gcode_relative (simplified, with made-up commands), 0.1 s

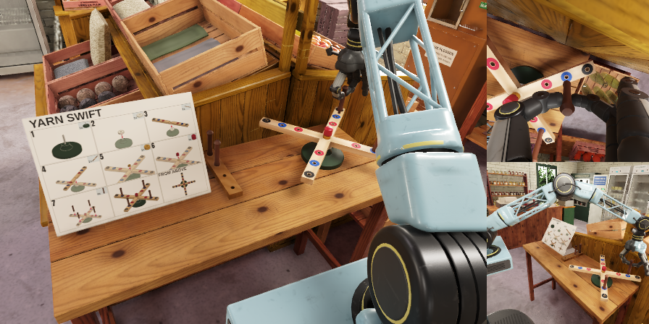R 811 -441 170, 1 -4 -100, 35 -94 4, 10, tips 0 -19 157, 30 102 174, 0 14 159, -30 95 176. Base. Camera -56 326 705, 72 -33 -62, -37 -93 6

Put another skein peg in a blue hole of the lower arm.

G91 G1 X0.2 Y0.1 Z-0.7 A0.0 B0.0 C0.0 S0.0
